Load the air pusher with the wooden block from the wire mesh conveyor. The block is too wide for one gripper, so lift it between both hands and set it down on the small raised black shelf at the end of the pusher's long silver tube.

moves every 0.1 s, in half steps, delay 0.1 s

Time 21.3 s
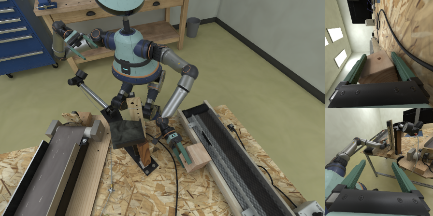C554 R406623430578526443437534430080e324665487 L529674299546515413483598507075e537632404

L486492497485498534496
L484492496487498533500
L487494498488498530495
L489494497489498528500
L489498497490498527495
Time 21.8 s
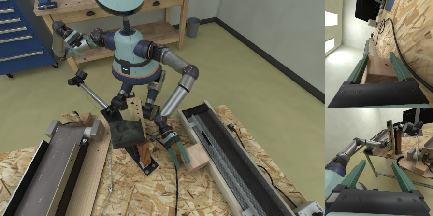C554 R406623431578526443437534430080e324665487 L524672298543517411451587493063e538634404

L486500497490498527500
L485500495490498527496
L485502495491498524500e492500495
L488504495491498524494
L489506497493498523500
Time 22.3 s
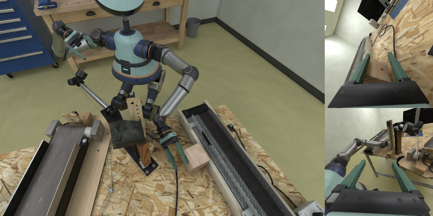C554 R406623430578526443437534430080e324665487 L521672297540519410431571484050e537635404

L492510498494496522497
L492508498493496523500
L491506496493496523500
L490502494495496524500
L485496495496496525500
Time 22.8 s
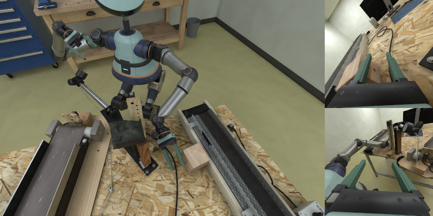C554 R406623431578526443437534430080e324665487 L519674296539521410419555478045e537637403

L484490493496496525500
L483486491499496526500
L490482494502498520500
L497476499504498511500
L509472499509496511500
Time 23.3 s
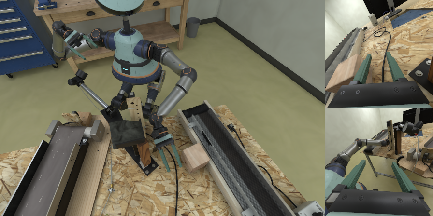C554 R406623431578526443437534430080e324665487 L515670295536529411409534475045e536635403

L515468498514496515503
L523468500517496520500
L531472500518494522500e504474507
L532478499520492523500e500476507
L532480499520494523503
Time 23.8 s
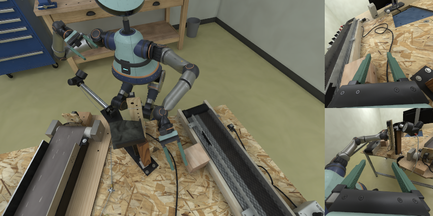C554 R406623431578526443437533430080e324665487 L520663295533545417406523475048e538631405

L537484499519494524500
L539488500519492524500
L542490496519492524500
L545492494518494522503
L543496491514496515500
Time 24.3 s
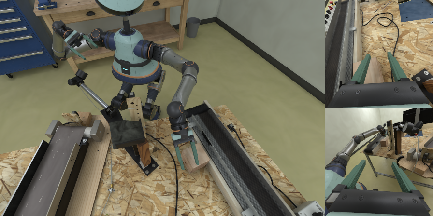C554 R406623431578526443437534430080e324665487 L530658294525566430404506471051e536628404

L538500489508498509500
L527502491
L519504493
L509502495
hold
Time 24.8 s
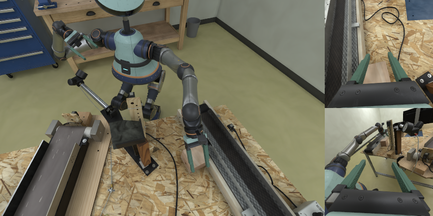C554 R406623431578526443437534430080e324665487 L539658292520573435405500470054e530629401

hold
hold
R500500500500500500460 L511506496500496500492
R500500500500500500460 L523514491500490500500
R500500500500500500460 L530524487500482500500
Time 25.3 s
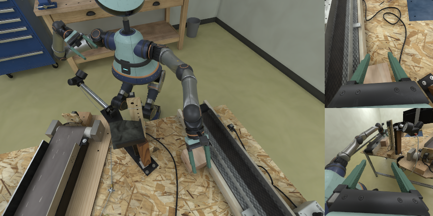C554 R406623431578526443437534430067e324665487 L542660291523573435406500467046e527630400

R500500500500500500460 L533530490500478500500
R500500500500500500460 L525536499500486500500
R502500499500500500460 L514536508
R507502496500500500460 L505524513500498500500
R510506489 L495512515
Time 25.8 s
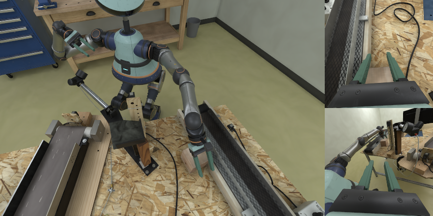C554 R407623430578526443437534430022e324665487 L547668291529573438410500457046e527634399

R514506485498500501500 L491504517
R519506482 L493502520
R522508478 L489502528500498500500
R527510475498500501500 L485502537500494500500
R529512471 L484502544500490500500
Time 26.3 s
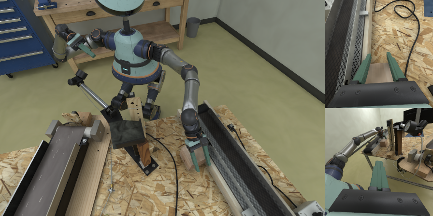C554 R412626425578526443437532430000e326665481 L544669298531573439411500455046e538632405

R530510468496502500500 L484502551502486499500
R532512467 L483502554503480501500
R534514463496500500500 L482502552501476502500
R537512460496500500500 L483500550500474500500
R539512460495502503500 L482500548500474500500e500486504
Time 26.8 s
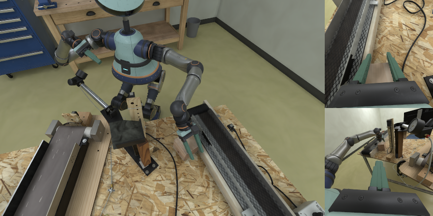C554 R422629415577525441436529429000e332666471 L539669312542573446421500439046e544631409

R541512459495502503500 L475500548500476500500
R542514457494500501500 L470500548500480500500
R542516454494500501500 L464500545500486500500
R544514453495502503500 L461500540
R546514452495502503500 L456500535503508501500
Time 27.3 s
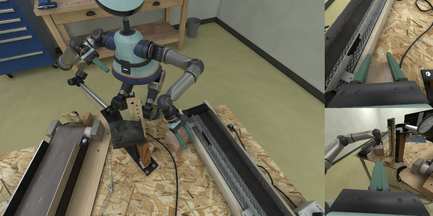C554 R432632404576524440436525428000e338667463 L532669324550573453431500427046e544628410

R546514452494502501500 L456502531503518501500
R546514452492502502500 L459502525501524502500
R546516452492502502500 L463502520500524500500
R548516451492502502500 L463500524500524500500
R545516450494502501500 L464502529503524501500
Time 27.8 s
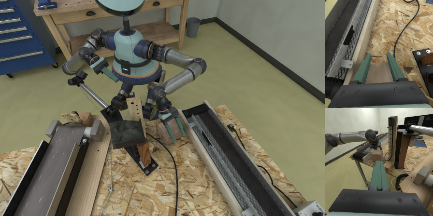C554 R447637389575521437434518427000e352669451 L519669332539573444418500443046e549630414

R548516451494500501500 L466502529503520501500
R547516454492500502500 L474500527500512500500
R544516453494502501500 L483500522500506500500
R545516455494502501500 L492498514
R543516456495502503500 L497484507
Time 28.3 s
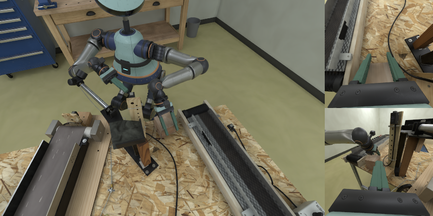C554 R460642375574519436433512427000e364670445 L513669338533573440412500452046e552631416

R540516458495502503500 L502466503501502502460e501484506
R541518459494502501500 L510450513501506509460
R540518462 L514446527502508515460
R538518466496500500500 L514460538504512523466
R535518465 L512474544505514527500
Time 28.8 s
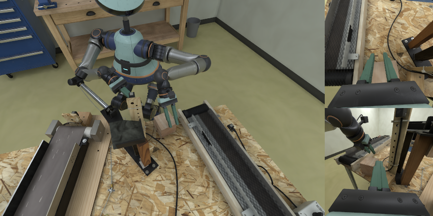C554 R471647364573517434432508427000e376669441 L516657344520577439410491458016e558632423

R533520469498500501500 L510488545505516527500
R530518473498502501500 L508494544506516529500
R528518476 L510500545505514527500
R525520480498500501500 L510504545504514526500
R520520483 L510506541504512523500
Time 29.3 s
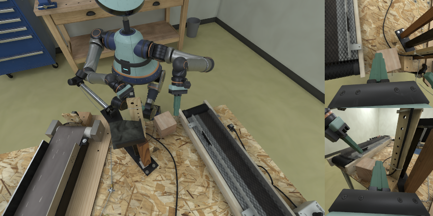C554 R480652357573517434432506427000e385668439 L518656357490580441410468471000e567645436

R518518487 L509508534504510519500
R514518492 L509508527503506512500
R510516494 L507508519502504508500
R505508497 L502504511
hold
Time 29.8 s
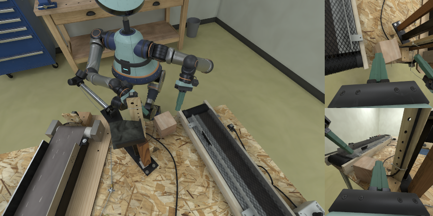C554 R483656355573517434432506427000e388669439 L520658364478580444412459476000e569652442

hold
hold
R501512497 L504512495
R503526493 L507524489
R510540489500502500500 L508538482500502500500
R513548487 L504546479e499514505
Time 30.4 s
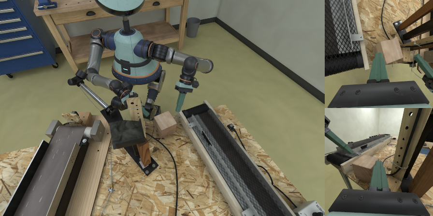C554 R484660354573517434432506427000e390671440 L521661362478580444412459476000e570653444

R517548490500502500500 L498546478500502500500
R519540496 L490536480
R519528500 L490528487
R516514500 L486514492
R519502505499500498500 L482504497
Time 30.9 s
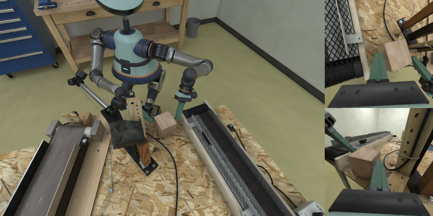C554 R489670352572517433431506428000e395674441 L520671357478580444412459477000e570653444

R520498507499498498500 L481498500499502503500
R522494510499496498500 L480496502499504503500
R527490514 L478494502499506505500
R528484516 L478488502
R530478515500494496500 L479482501
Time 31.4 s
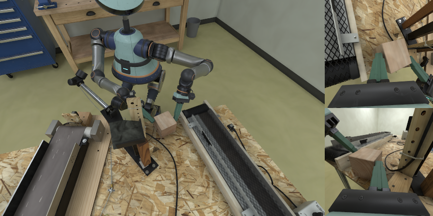C554 R490670353572516432431506428000e396675442 L518671357477580445412459476000e569653443

R529468513 L479470501498506504500
R529458513 L479460503
R527450514 L478454502
R527450514e505468485 L479454501
R529456513e505466485 L479458501
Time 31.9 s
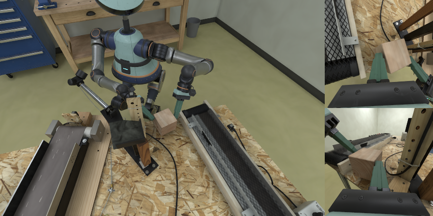C554 R490662353572516432431507428000e396671440 L518663357478580444412459476000e569649440

R529468513e506470490 L479468501
R530478515e509480495 L479478501
Re512490497
R529492513499492498500
hold
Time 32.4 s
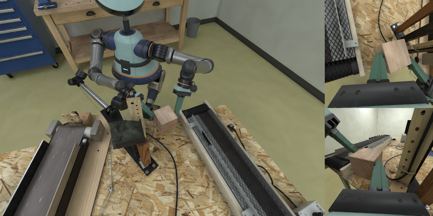C554 R490658353572516432430506428000e395667438 L518659357478580445412459476000e568648439

hold
R528492516
R528486516e514492501 L480488502e499492498
R529478513e514482501 L480480502e499484498
R529478513e513480499 L480478502e500484500
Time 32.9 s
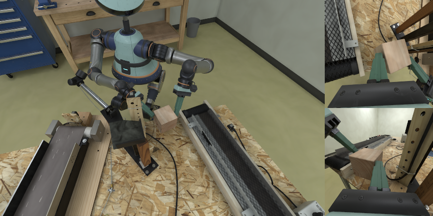C554 R490656353572516432431506428000e395666438 L518658356478580445412459476000e568646438

Re513488499
hold
hold
hold
R530488515 L480490502
R530478515e512480497 L480482502e499486498
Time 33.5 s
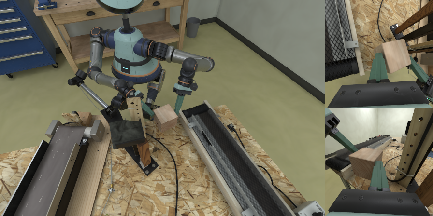C554 R490655353572516432431506428000e395665438 L518656357478580445412459476000e568645439

R527466514e511468498 L479468501e499472498
R527456514e512458500 L478458502e499462498
R527450514e513452499 L479450503e498458497
R530442515e512446497 L480444502e498452497
R530442515e512448497 L480444502e498452497
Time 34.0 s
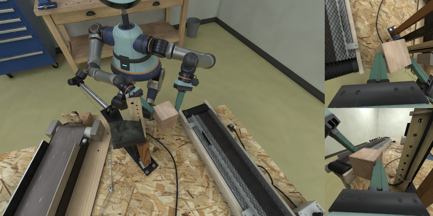C554 R490646353572516432431506428000e395654438 L518647357478580444412459476000e568635438

R530450515e513454499 L480452502e498458497
R529456513e513456499 L479456501e499460498
R529456513e513456499 L479454501e499458498
R527458514e513458499 L480456502e499460498
R528454516e513456499 L480454502e499460498
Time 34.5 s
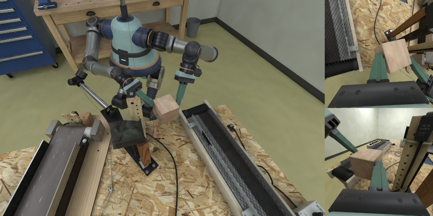C554 R490634353572516432431506428000e395644438 L518635357478580444412459476000e568624438

R529452513e513454499 L480452502e499458498
R529454513e513456499 L479456501e499460498
R527458514e513458499 L479460501e499462498
R528452516e512454500 L479454501e499458498
R527452514e513452499 L479450503e499456498
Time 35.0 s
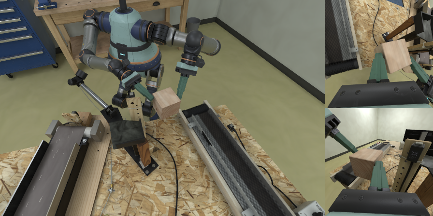C554 R490624353572516432431506428000e395635438 L518625357478580445412459476000e568616438

R529452513e513452499 L480452502e500454500
R529452513e513454499 L480452502e500456500
R530454515e513456499 L480456502e499460498
R529456513e513456499 L479454501e499460498
R530462515e512460500 L479462501e500462500
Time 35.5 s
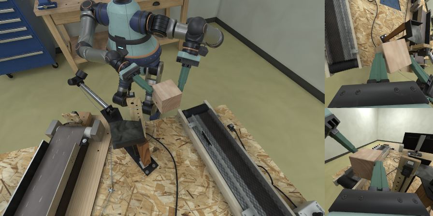C554 R490611353572516432431506428000e395621438 L518613357478580445412459476000e568602438

R528470516e513466502 L480472502e501468502
Re512478500 L480484502
hold
R528494511
hold
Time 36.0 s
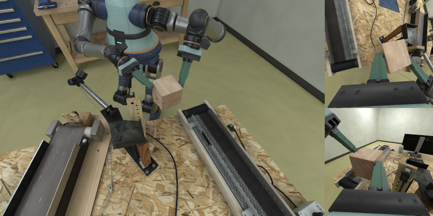C554 R490608353572516432431506428000e395617438 L518609357478580444412459476000e568598439

hold
hold
R528478516 L480478502
R528460516 L480460502
R528440516e511452487 L479442501498508504500
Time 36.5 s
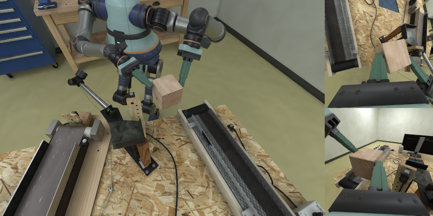C554 R490604353572516432431506428000e395616438 L518605357478580444412459476000e568597438

R525428511499496498500e506438487 L476428498
R516418504499500498500e507432489 L467414487499512505500
R505416497499504498500e508430490 L457410474499516505500
R491424485499508498500e506436494 L442422460498520504500
R478440471499508498500 L427438448498522504500
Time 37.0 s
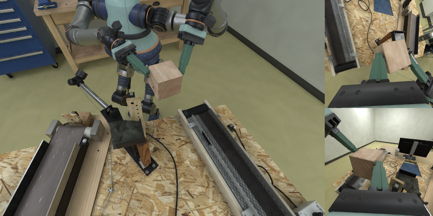C554 R487587350568516428427506432000e394602435 L514588352475580446411459481000e564586431

R469458460499510498500 L417456438499524505500
R463474454499512498500 L409472433497524507500
R463490454499512498500 L407486434497524507500
R462498453499512498500 L406494435497524507500
R464508451499510498500 L407504437499524505500
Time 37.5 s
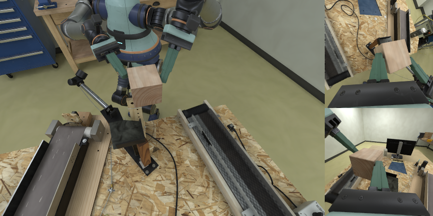C554 R468580335554516417416506446000e392594435 L496581332466581452409459497000e546570415

R467516452499510498500 L406514440499522505500
R475526459497508499500 L414524449497518507500
R484534465497504499500 L423530460497516507500
R496536477499500498500 L435530473
R507534489 L448530487499510505500
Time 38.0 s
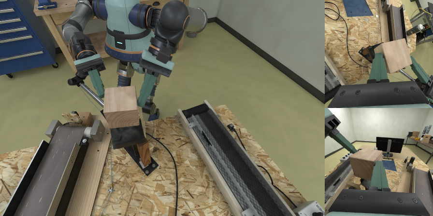C554 R455588323545516412411506455000e393595435 L482589318461581455409459505000e532569405

R520526498 L460522498e492504495
R525516504 L466510506
R530506508 L468498509
R530500508
R531496509499494498500 L470492508
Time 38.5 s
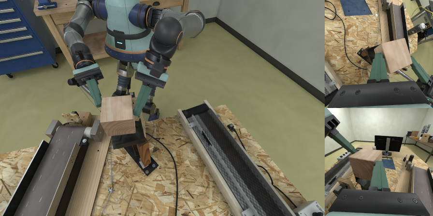C554 R453594320545516412411506456000e394598435 L480595315461581455409459506000e530571404

hold
hold
R533506508 L473498509
R536516506501492497500 L476508510500506507500
R536524506503490498500 L477518509500504507500
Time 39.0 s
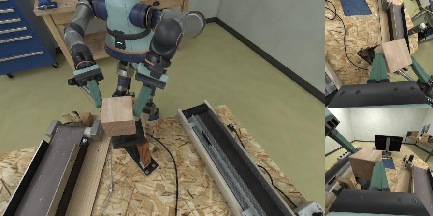C554 R453595320545516412410506456000e394598435 L480596315461581455409459506000e531571404

R537530508504490500500 L476524510499504505500
R535532507504492500500 L473526509499504505500
R534532510504492500500 L473526509
R534528510 L473524509
R532522511 L471518510
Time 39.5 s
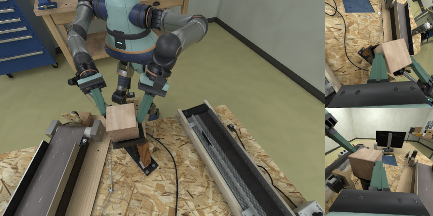C554 R454606319546521414412507454000e397601435 L481606315462581454409459503000e535576404

R532514511 L470510508
R532510511 L470506508
hold
L471506506
hold
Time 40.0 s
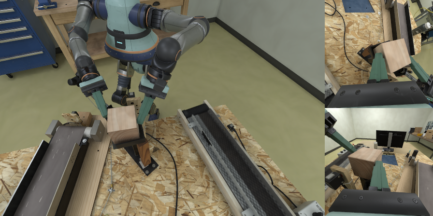C554 R454608320547519414412507454000e396603436 L481608315462580453409459504000e536577405

hold
R519502505502498499500 L483502503501504502500
R505500501500500500500 L496502500500500500500
R495496503 L508502498
R484492507 L517500497
R477484509 L523494503
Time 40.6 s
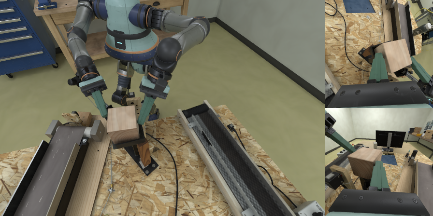C554 R453607320546519413411507454000e395604436 L482608315462580453409459504000e537577405

R478476511503500501500 L522486513
R478462518505500501500 L524478525
R472452524508500502540 L528472535
R469448530510500501540 L527470542
R471446533510498501540 L526470547
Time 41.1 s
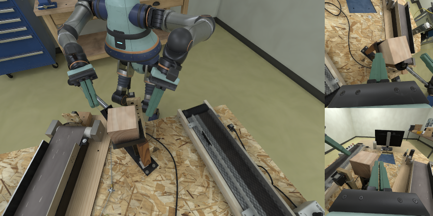C554 R446598325546524414411508455006e385601436 L489603321462579453409459504000e543577409

R472446535511498503540 L524470548
R478450537508500502540 L520472546
R482458532507500500540 L516476539
R487466524505500501540 L513482530
R491476517503500501533 L510490520
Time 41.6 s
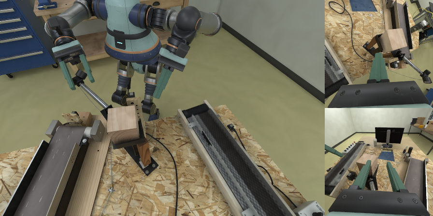C554 R439583334546532417411510455056e374593437 L495595334462579453409459504000e552578418

R494486510 L505494516
R498494504 L502496508
R498496501
R500500500501500502500
R500500500
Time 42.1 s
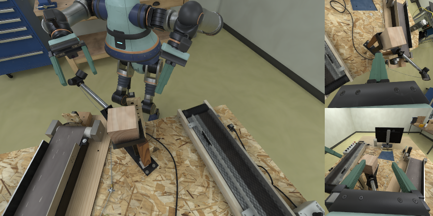C554 R438581336546532417411511455080e372592438 L496594336462580453409459504000e553578419

hold
L501502502
L502510511
L504524523501500497500
L505542536501502495500
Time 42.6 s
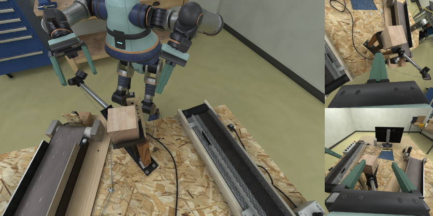C554 R438581336546533417411510455080e373592438 L496597339462580453409460504000e555580420

L503556545499502491500
L499572549500502488500
L494584552501504486500
L489590548500504484500
L486590543500504484500
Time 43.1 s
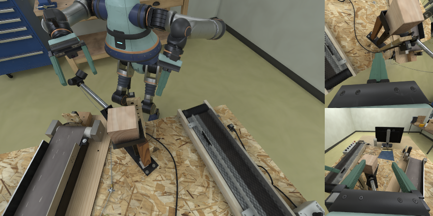C554 R438581336546533417411510455080e373592438 L495617352471584453405471507000e562589427

L482594541499506482500
L482594536499506482500
L482596532500504481500e491500489
L481598527500504481500e485492479
L480594521499504482500
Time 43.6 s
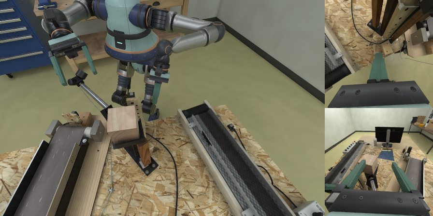C554 R438581336546533417411510455080e373592438 L490644361484587454401488511000e561590425

L481600518500504484500
L482600513499504487500
L482598509498502489500
L485590502499502494500
L489578497
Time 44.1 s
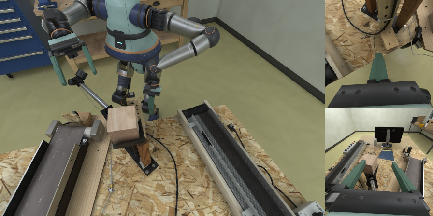C554 R438581336546533417411510455080e373592438 L485669364494588453401500513000e554591416

L492562495
L494552494
L497536495
L498522497
L499510498
